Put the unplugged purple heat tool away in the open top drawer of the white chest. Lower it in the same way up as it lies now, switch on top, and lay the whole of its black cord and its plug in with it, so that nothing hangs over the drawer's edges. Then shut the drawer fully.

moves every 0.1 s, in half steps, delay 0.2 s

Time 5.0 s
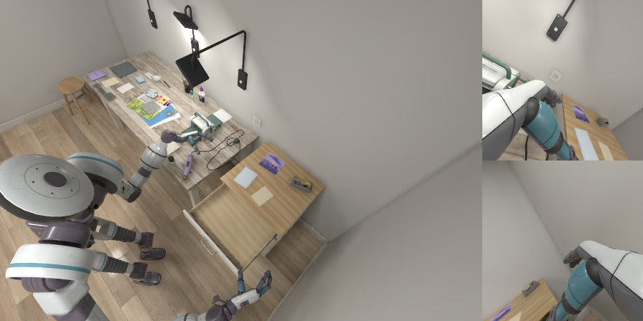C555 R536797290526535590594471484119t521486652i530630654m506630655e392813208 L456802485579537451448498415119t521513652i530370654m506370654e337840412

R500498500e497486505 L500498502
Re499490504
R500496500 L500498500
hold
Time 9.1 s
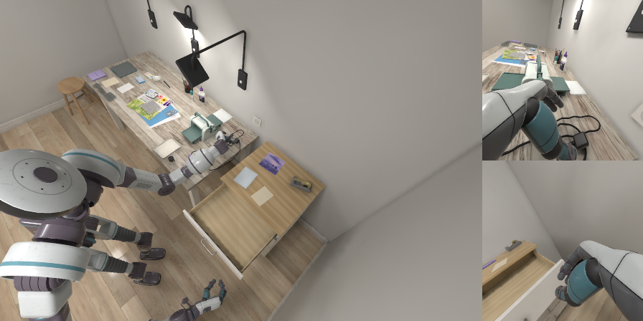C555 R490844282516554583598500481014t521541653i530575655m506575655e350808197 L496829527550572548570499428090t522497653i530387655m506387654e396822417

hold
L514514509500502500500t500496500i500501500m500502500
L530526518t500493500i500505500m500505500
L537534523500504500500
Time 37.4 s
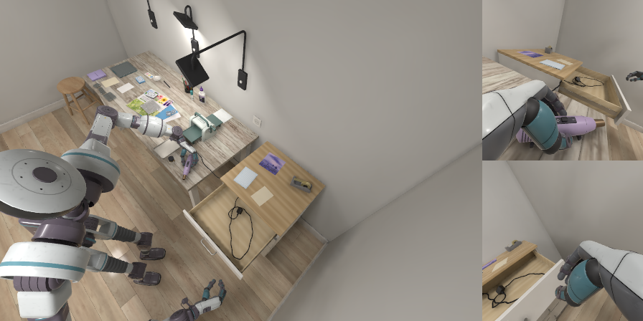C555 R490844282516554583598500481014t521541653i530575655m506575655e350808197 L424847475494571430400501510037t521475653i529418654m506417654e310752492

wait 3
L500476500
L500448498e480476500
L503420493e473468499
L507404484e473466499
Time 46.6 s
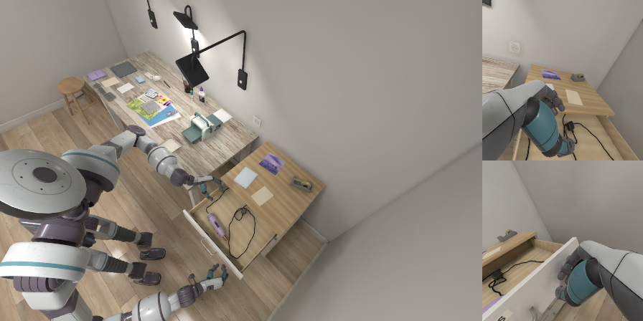C555 R493864306521558579597500475014t521541653i530575655m506575655e349827226 L482816402557564449434500425065t522485653i530400655m505399654e344783484

R528500529498500500500
R531498530
R533498534
R539498541i501504501
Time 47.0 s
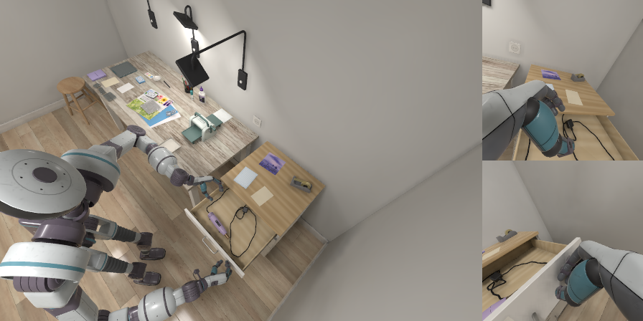C555 R499864311521559578597500474013t521541653i529573654m506575655e354830232 L482816402557564449434500425065t522485653i530400655m505399654e345783484

R545500548498498500500
R552500555i501505501e552510555
R557500558
R555500560
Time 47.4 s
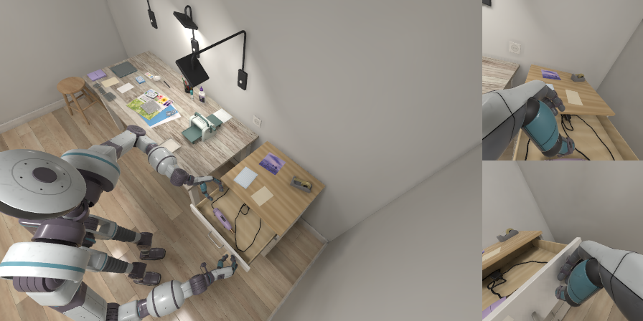C555 R507864320520559578597500475013t521541653i530573654m506575655e362832239 L482816402558564449434500425065t522485653i530400655m505399654e345783484

R555500560498500498500i500505502
R557500560
R557500558
R557500558
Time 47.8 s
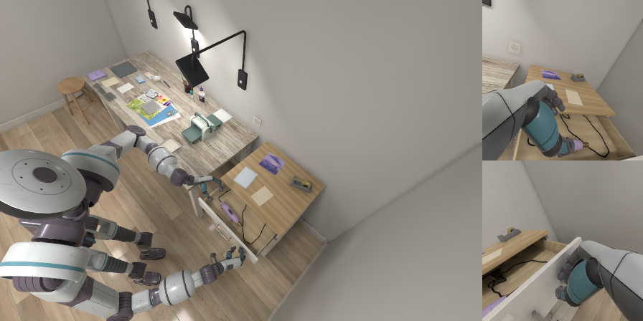C555 R519864332520560578597499476014t521541653i530575654m506575655e375833251 L482816402557564449434500425065t522485653i530400655m505399654e345783484

R557500558e553490561
R557500558e554488563
R554500556502502500500e553484561
R554502556e553482559
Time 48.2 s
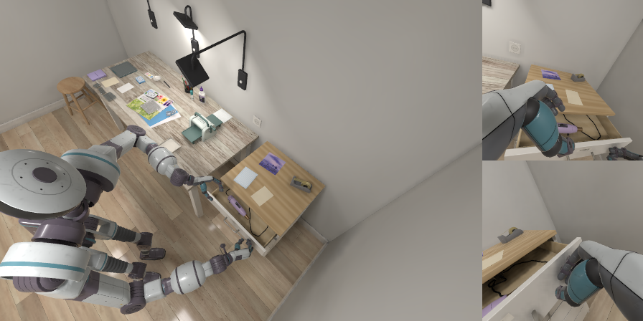C555 R532864345520560578597499476014t521541653i530575655m506575655e387831263 L482816402558564449434500425065t522485653i530400655m505399654e345783484

R554502556
R552502555500502500500
R549500549500504500500
R539500543500504500500i500503500
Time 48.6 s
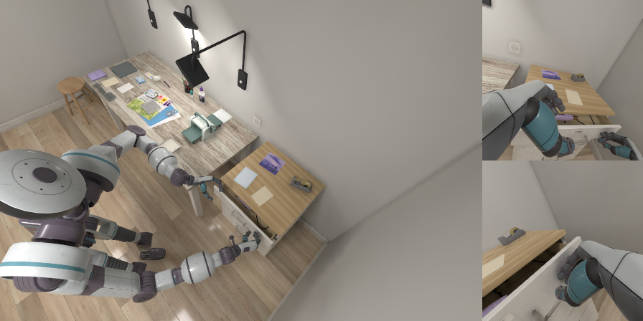C555 R543864357520559578597500475014t521541653i530576655m506575655e400827275 L482816402557564449434500425065t522485653i530400655m505399654e345783484

R531498532e534478526
R521500524500502500500e529482510
R515500513e519488504
Re507496503
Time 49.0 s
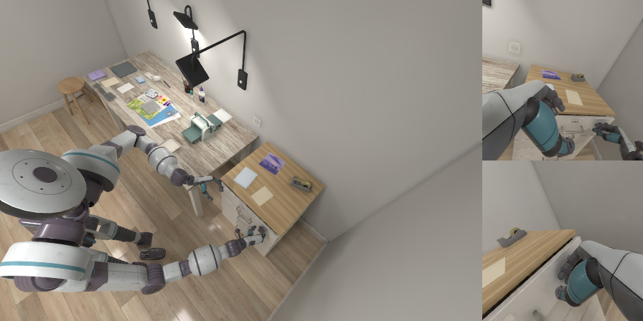C555 R552864365521559578597500474014t521541653i530576654m506575655e409821283 L482816402557564449434500425065t522485653i530400655m505399654e345783484

R502500502
hold
Ri500502501
R502500502
R505500503
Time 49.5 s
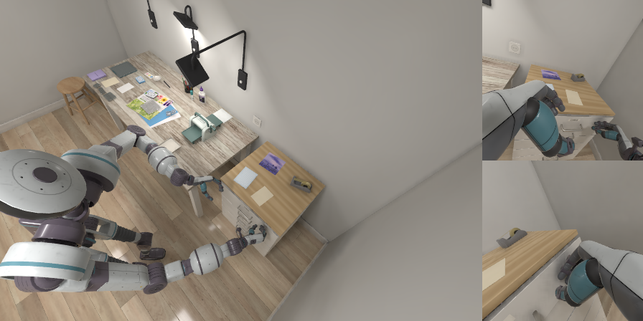C555 R553864366522558578596500473014t521541653i530576654m506575655e411820284 L482816402557564449434500425065t522485653i530400655m505399654e345783484

R506500507
R508500509i501503501e510492500
R508500509e513490495
R507500507e515490493
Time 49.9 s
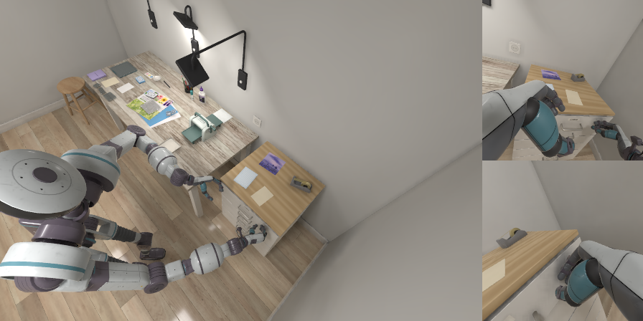C555 R554864367522558578596500473014t521541653i529575655m506575655e412819284 L482816402557564449434500425065t522485653i530400655m505399654e345783484

R507500507e514490497
R507500507e511492502
R506500509e509494504
R506500511e508494509
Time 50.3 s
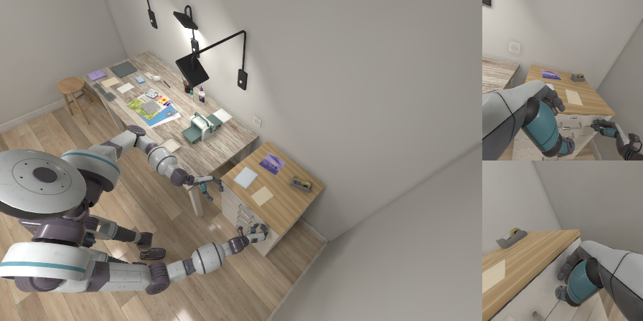C555 R555864368522558578596500473013t521541653i530574654m506575655e415817283 L482816402557564449434500425065t522485653i530400655m505399654e345783484

R498500500i500506502
R496500501
Ri500507502
hold
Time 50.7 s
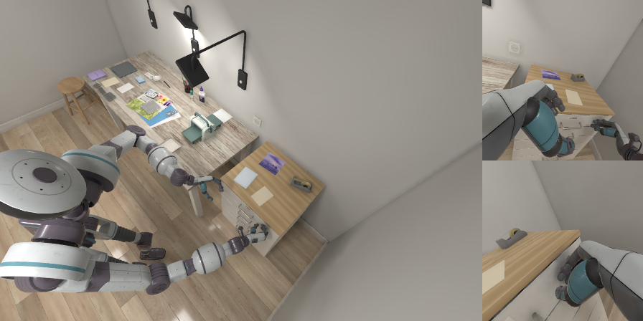C555 R555864368522558578596500473013t521541653i530574655m506575655e416817283 L482816402557564449434500425065t522485653i530400655m505399654e345783484

R501502504
Ri501506501
R493500497t500497500i501509501m500502500
R478500480t500494500i501513501m500506500
R461498461502498500500t500491500i501516500m500509500
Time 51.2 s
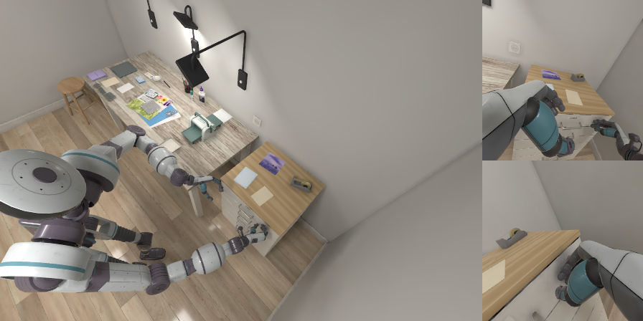C555 R555864368522558578596500473014t521541653i530575655m506575655e415817283 L482816402557564449434500425065t522485653i530400655m505399654e345783484

R446490446t500489500i500508499m500511500
R438482437502496498500t500489500i499506499m500511500
R438476435t500490500i499503500m500509500
R440470439m500506500
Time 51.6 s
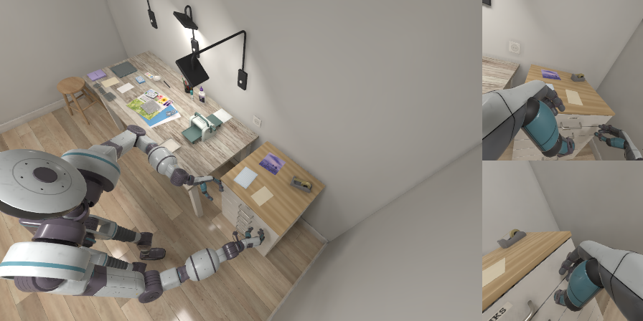C555 R546862359522558579597500474037t521531653i531591655m506586654e407823275 L482816402557564449434500425065t522485653i530400655m505399654e344783484

R441466443500500502500i500501500
R444466446500502502500e440518455
R454468454500502502500e450514465
R469476468
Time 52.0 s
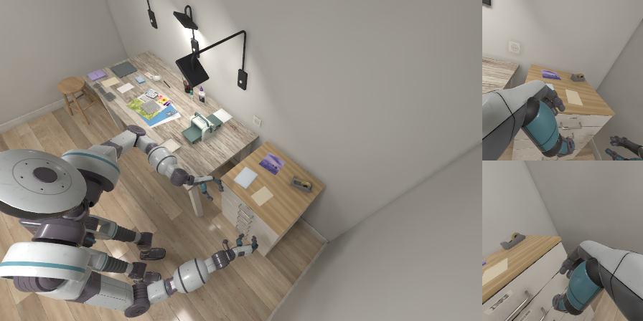C555 R533856346522558578596499474050t521523653i530593655m506593655e393828260 L482816402557564449434500425065t522485653i530400655m505399654e344783484

R485488485
R497496496500500500500
hold
hold
